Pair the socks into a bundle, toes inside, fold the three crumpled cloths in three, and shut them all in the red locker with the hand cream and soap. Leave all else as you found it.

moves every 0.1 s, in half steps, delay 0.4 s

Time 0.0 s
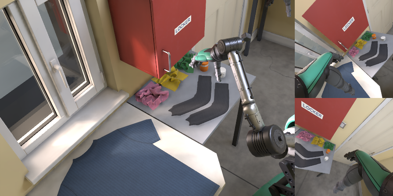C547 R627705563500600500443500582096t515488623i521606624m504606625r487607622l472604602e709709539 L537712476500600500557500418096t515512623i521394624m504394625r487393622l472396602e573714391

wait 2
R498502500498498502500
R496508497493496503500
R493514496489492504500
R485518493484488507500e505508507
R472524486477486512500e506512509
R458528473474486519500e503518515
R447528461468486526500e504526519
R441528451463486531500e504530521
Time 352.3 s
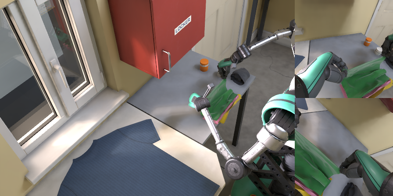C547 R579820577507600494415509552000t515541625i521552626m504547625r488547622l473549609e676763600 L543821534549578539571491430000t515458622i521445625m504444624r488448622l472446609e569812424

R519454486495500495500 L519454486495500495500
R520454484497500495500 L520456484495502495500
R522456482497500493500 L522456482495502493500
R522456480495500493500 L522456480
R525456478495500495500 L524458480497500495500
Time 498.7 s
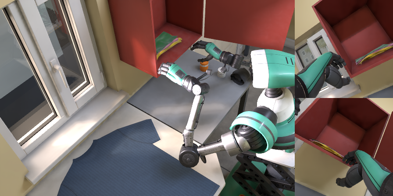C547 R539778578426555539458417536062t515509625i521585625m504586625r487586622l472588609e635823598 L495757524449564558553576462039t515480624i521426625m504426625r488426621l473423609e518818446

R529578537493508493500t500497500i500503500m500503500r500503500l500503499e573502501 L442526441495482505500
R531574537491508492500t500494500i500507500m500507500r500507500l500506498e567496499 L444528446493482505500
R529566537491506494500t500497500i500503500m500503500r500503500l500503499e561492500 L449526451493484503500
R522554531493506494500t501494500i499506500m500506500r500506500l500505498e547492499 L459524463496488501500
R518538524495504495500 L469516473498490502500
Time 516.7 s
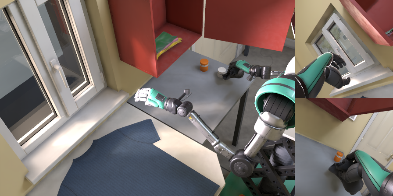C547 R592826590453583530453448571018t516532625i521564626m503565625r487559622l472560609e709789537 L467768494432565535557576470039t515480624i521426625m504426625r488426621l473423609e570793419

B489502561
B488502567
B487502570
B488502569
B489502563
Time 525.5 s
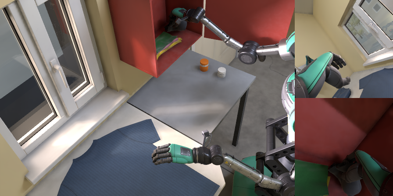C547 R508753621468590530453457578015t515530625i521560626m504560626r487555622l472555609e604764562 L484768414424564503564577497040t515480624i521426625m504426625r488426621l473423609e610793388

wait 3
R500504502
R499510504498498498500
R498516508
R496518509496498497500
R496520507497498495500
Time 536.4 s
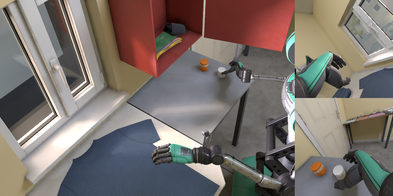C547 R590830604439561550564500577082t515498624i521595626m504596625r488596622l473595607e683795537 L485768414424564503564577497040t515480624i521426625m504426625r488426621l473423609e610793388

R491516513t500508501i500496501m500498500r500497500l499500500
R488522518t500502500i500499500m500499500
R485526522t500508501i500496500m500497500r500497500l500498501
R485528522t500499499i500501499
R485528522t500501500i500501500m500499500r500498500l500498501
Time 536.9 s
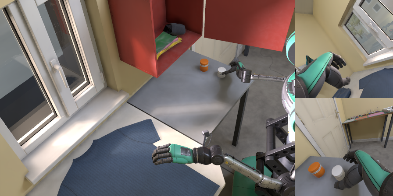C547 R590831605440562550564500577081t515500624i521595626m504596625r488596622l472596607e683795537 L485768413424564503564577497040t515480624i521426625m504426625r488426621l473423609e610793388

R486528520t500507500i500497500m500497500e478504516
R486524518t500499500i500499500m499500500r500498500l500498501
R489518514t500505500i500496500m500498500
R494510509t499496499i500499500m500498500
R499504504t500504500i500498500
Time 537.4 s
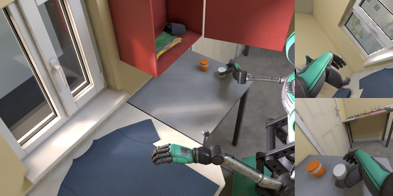C547 R586839611440562550564500577074t515504625i521593626m504593625r488592622l472593608e678797539 L485768414424564503564577497040t515480624i521426625m504426625r488426621l473423609e610793388

R500500502t500497500
hold
Rt500499500i500498500m500497500r500497500l500498501
Rt500503500i500499500m500499500
Rt500512500i500495500m500498500
Rt500500499i500499500
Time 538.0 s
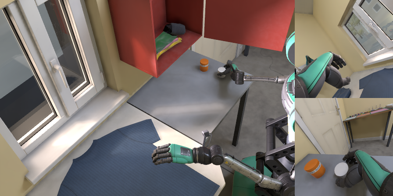C547 R584842614439562550564500577067t515507625i521589626m504590625r488590622l472592608e674797541 L485768413424564503564577497040t515480624i521426625m504426625r488426621l473423609e610793388

Rt500506500i500495500m500496500r500497500l500497500
Rt500497500i500499500
Rt500501500i500498500m500498500l500499500
Rt500501500r500497500l500498500
Rt500509499i500496500m500498500
Rt500501500i500499500m500499500
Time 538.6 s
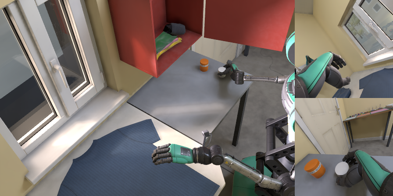C547 R584842614440562550564500577060t515511624i521585626m504587625r488587622l472589609e674797541 L485768414424564503564577497040t515480624i521426625m504426625r488426621l473423609e610793388

Rt500508499i500495499m500497499r500494500l500495500
Rt500498500i500498500m500498500r499498500l500499500
Rt500502500m500499500r499496500l500496500
Rt500509499i500495500m500497500r500496500l500496500
Rt501519497i500490499m500495499r500498500l500497500
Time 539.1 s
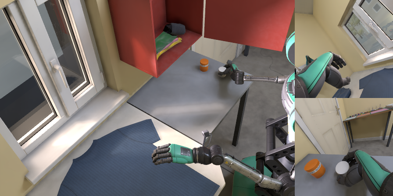C547 R584842614440562550564500577052t515516624i521581626m504583625r488583622l472585609e674797541 L485768414424564503564577497040t515480624i521426625m504426625r488426621l473423609e610793388

Rt502522495i500488498m500494499r500497500l500497500
Rt502519496m500494499
Rt502520495i499486498m500492499r500496499l500497500
Rt501520495
hold
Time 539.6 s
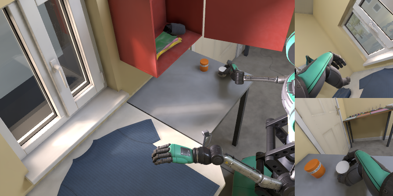C547 R584842614440562550564500577044t515521624i521579625m504581625r487577622l472579609e674797541 L484768414424564503564577497040t515480624i521426625m504426625r488426621l473423609e610793388

hold
R500490498
R498480498500498500500
R498470498500496500500
R497462495500496500500
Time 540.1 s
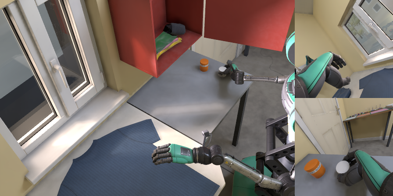C547 R584842614440562550564500577043t516521624i521578625m504580625r487576621l472576609e674797541 L485768414424564503564577497040t515480624i521426625m504426625r488426621l473423609e610793388

R495458493500494500500
R493458493500494500500e512494511
R488458487500492500500e508494512
R480456478500492500500e503498507
R470454467500490500500
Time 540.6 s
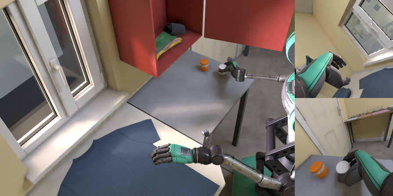C547 R583835613438562549562500578043t516521624i521578625m504580625r487576621l472576609e676797541 L485768414424564503564577497040t515480624i521426625m504426625r488426621l473423609e610793388

R460452457502490500500
R451450447502490500500
R445450440500488500500e468508498
R439448437500486502500e461508500
R437448436500486502500e454510497
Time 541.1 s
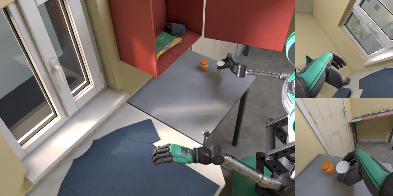C547 R578824607435562544556500583043t516521624i521578625m504580625r487576621l472576609e677796543 L485768414424564503564577497040t515480624i521426625m504426625r488426621l473423609e610793388

R438446434500486500500e448510494
R439444437500486500500e444508493
R442442441500486500500t500520495r501498500e444504493
R448442447500488500500e442502494
R450436453500488500500e442500496
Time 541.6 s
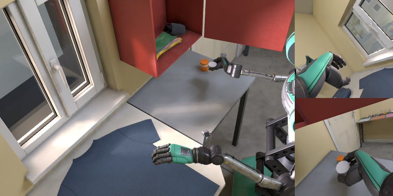C547 R562810590430562536546500589043t516521624i521578625m504580625r487576621l472576609e668799542 L485768414424564503564577497040t515480624i521426625m504426625r488426621l473423609e610793388

R454432456500488500500e441494508
R454422456500486500500e436486524
R455416460500486500500e431482521
R455414460498486500500e425482507
R455412460498486502500e422478501
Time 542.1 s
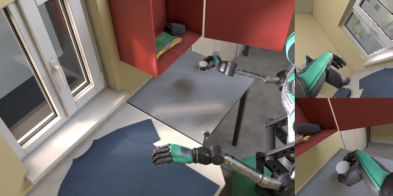C547 R546794576426562528535500594043t515521624i521578625m504580625r488576621l472576609e652800541 L484768414424564503564577497040t515480624i521426625m504426625r488426621l473423609e610793388

R457414463500488502500e423468517
R458418467500488500500e425462519
R459428471500488500500e434464505
R460440474500490500500
R464456478500492500500
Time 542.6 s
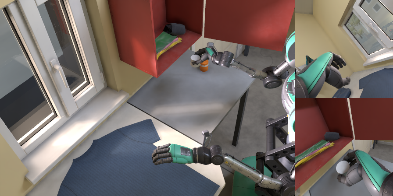C547 R534771564423562518524501597043t515521624i521578625m504580625r488576621l472576609e633795544 L484768414424564503564577497040t515480624i521426625m504426625r488426621l473423609e610793388

R463470480500492500500
R462484488500494502500
R458494494500496502500
R453498503500496500500
R448498506500496500500e476474516
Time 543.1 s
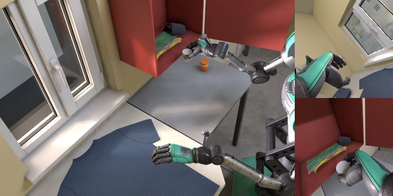C547 R523755557422562512515500599043t515521624i521578625m504580625r488576621l472576609e615786545 L484768413424564503564577497040t515480624i521426625m504426625r488426621l473423609e610793388

R447496510500496502500e476464536
R446496516e477460542
R449498518500496500500e478460536
R456498518e482464527
R466498516e485474513
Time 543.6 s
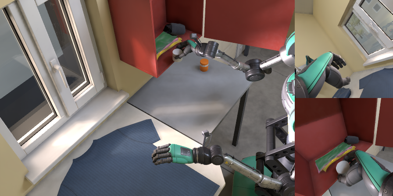C547 R510754557422562508511500599043t515521624i521578625m504580625r488576621l472576609e608780545 L484768413424564503564577497040t515480624i521426625m504426625r488426621l473423609e610793388

R475498511e489484504
hold
R498496502
hold
hold
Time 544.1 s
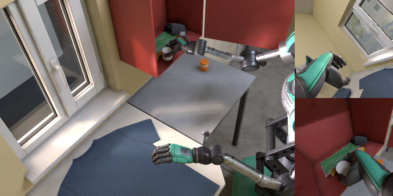C547 R498754561422562507509500600043t515521624i521578625m504580625r488576621l472576609e603771552 L484768414424564503564577497040t515480624i521426625m504426625r488426621l473423609e610793388

R500504500
R500508500
R498510502
R498512502
R500512502
R500512502
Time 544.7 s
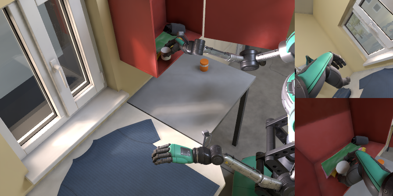C547 R497754561422562507509500600043t515521624i521578625m504580625r488576621l472576609e602770552 L484768414424564503564577497040t515480624i521426625m504426625r488426621l473423609e610793388

R500510502
R500508502
R500504500
hold
hold
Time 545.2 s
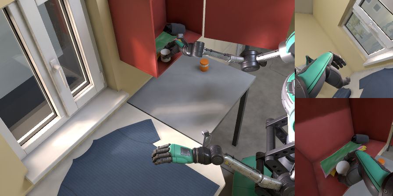C547 R496758562422562507509500600043t515521624i521578625m504580625r488576621l472576609e603771552 L484768414424564503564577497040t515480624i521426625m504426625r488426621l473423609e610793388

hold
Rt500510498i500494499m500496499r500499500
Rt500499500i500499500m500499500r500499500
Ri500501500m500501500r500501500l500501500
Rt500499500i500502500m500502500r500502500l500502500
Rt500499500i500503500m500503500r500503500l500503500
Rr500503500l500503500
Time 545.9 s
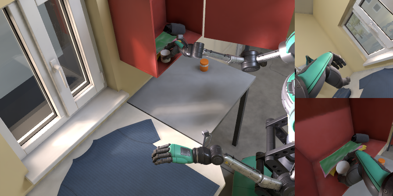C547 R496759562422562507509500600043t515520624i521578625m504580625r488576621l472576609e603772552 L484768414424564503564577497040t515480624i521426625m504426625r488426621l473423609e610793388

hold
R500500500t500497500i500499500m500499500r500502500l500504500
Rt500492500i500504500m500503500r500506500l500507500
Rt500491500i500505500r500507500l500508500
Rr500505500
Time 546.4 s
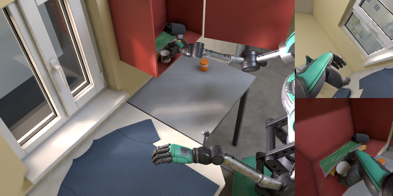C547 R496758562422562507509500600049t515517624i521581625m504583625r488579621l472579610e603772552 L484768414424564503564577497040t515480624i521426625m504426625r488426621l473423609e610793388

hold
hold
hold
Rt501495500i500505500m500505500r500505500l500504499
Rt501494500i500506500m500506500r500506500l500505498
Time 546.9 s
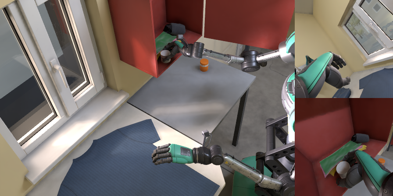C547 R496759562422562507509500600062t514508624i521586625m504585625r487586621l472588610e603772552 L484768414424564503564577497040t515480624i521426625m504426625r488426621l473423609e610793388

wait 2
Rt500499500
Rl501499501
R502494500t500499500i500501500m500501500r500502500l501500500
R508488500t500499500l500501500
R514478501t500498500i500502500m500503500r500503500l500503499
R520470500i500502500
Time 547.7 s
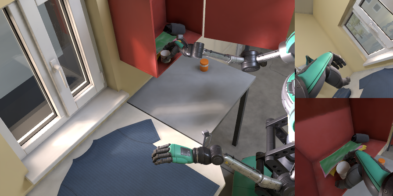C547 R496759562422562507509500600074t515502624i521591625m504591625r487592621l472593608e603772552 L484768414424564503564577497040t515480624i521426625m504426625r488426621l473423609e610793388

R527468499t500497500i500503500m501503500r500502500l500502499
R529472498
R532482494
R537494491
R544500486500502500500e518514510
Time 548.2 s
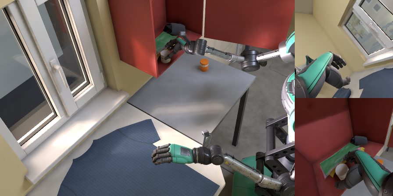C547 R499753562422562507509500600079t515500624i521594625m503594625r487595621l473595607e603771553 L484768414424564503564577497040t515480624i521426625m504426625r488426621l473423609e610793388

R549502481500504500500e520516510
R551502480500504500500
R551504480500506500500
R544504482500506500500
R535506489500506500500
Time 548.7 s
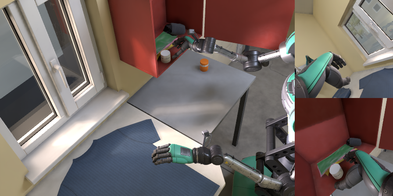C547 R510751559421561508510500600082t515498624i521595625m504595625r487595621l473594607e607774555 L484768414424564503564577497040t515480624i521426625m504426625r488426621l473423609e610793388

R526514495500508498500
R518524502500508498500
R513540505500510500500
R511558506500512500500e528520502
R511572504500512500500e533524500
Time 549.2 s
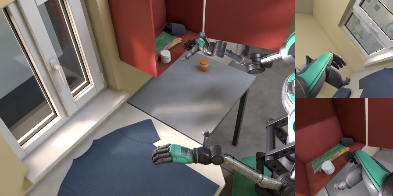C547 R521752555422561512515500599082t515498624i521595625m504595625r487595621l473594607e611778555 L485768413424564503564577497040t515480624i521426625m504426625r488426621l473423609e610793388

R509580504500512500500e533526497
R507584504500512500500e532526492
R507580504500512500500e528522491
R505570503500510500500e524518493
R504554503500508500500
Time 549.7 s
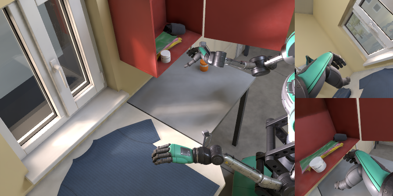C547 R525767556424561520525500597082t515498624i521595625m504595625r487595621l473594607e618783555 L484768414424564503564577497040t515480624i521426625m504426625r488426621l473423609e610793388

R504536501
R502516500
hold
hold
hold
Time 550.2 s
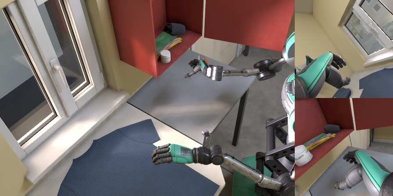C547 R526785557426561527534500594082t515498624i521595625m504595625r487595621l473594607e624789552 L484768414424564503564577497040t515480624i521426625m504426625r488426621l473423609e610793388

R501502506498502500500
R502510521498504502500e511506494
R504522542495506503500e525516489
R509536565493508505500e538522485
R521552590493512505500e549528481
R539566610495516505500e560530477
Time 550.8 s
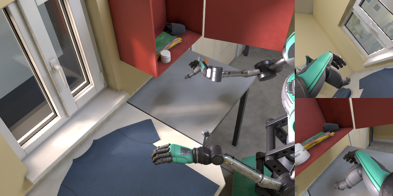C547 R527787559426562527535501594082t515498624i521595625m504595625r487595621l473594607e625789552 L484768413424564503564577497040t515480624i521426625m504426625r488426621l473423609e610793388

R559578624497518504500e570528475
R579582632500518502500e575524474
R598584632502520498500e575520472
R610580622507520495500e569516473
R608568603507516493500e562510476
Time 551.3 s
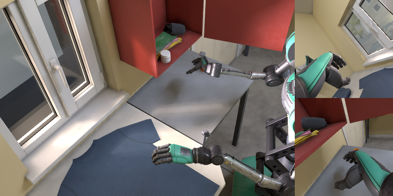C547 R533800581426560531544508590082t515498624i521595625m504595625r487595621l473594607e636795548 L484768414424564504564577497040t515480624i521426625m504426625r488426621l473423609e610793388

R596554581507512493500e549506481
R571536553505510495500e533502486
R540518526503506496500e516500493
R513504509
hold
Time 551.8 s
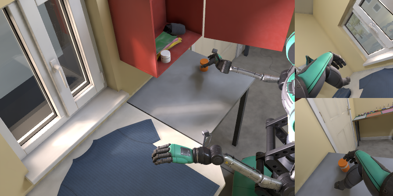C547 R560821613434561544557503582082t515498624i521595625m504595625r487595621l473594607e655800541 L485768414424564504564577497040t515480624i521426625m504426625r488426621l473423609e610793388

hold
hold
R496510511e496498518
R489520524e489496526
R483528533e479494524
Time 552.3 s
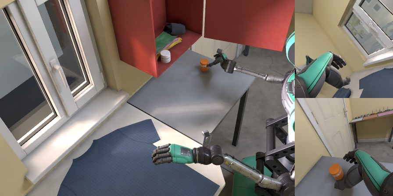C547 R568824618437562547560500580082t515498624i521595625m504595625r487595621l473594607e659800539 L484768413424564503564577497040t515480624i521426625m504426625r488426621l473423609e610793388

R479532534502500500500
R480534531
R482532527
R483526521
R484524517
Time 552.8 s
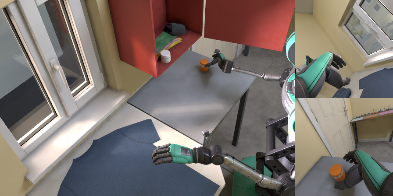C547 R565829623437562547560500580082t515498624i521595625m504595625r487595621l473594607e657799543 L485768414423564503564577497040t515480624i521426625m504426625r488426621l473423609e610793388

R487524514
R487522512
R490516508
R495512505
R498506502
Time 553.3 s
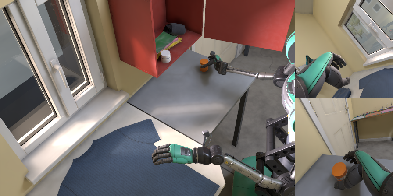C547 R560837630437561548560500580082t515498624i521595625m504595625r487595621l473594607e650798547 L485768414424564503564577497040t515480624i521426625m504426625r488426621l473423609e610793388

hold
hold
hold
Rt500505500i500495500m500495500r500496500l500499501
Rt500507501i500497500m500498500
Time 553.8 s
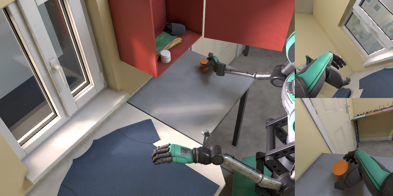C547 R558841631437561548560500580082t515498624i521595625m504595625r487595621l473594607e646797548 L484768414424564503564577497040t515480624i521426625m504426625r488426621l473423609e610793388

Rt500503500i500499500r500498500
Rt500504500i500499500m500499500r500498500
Rt500509500i500495500m500497500r500495500l500496501
Rt500503500i500495500m500495500
Rt500502500i500495500m500495500r500496500
Rt500501500i500499500m500499500r500498500
Rt500511500i500495500m500498500
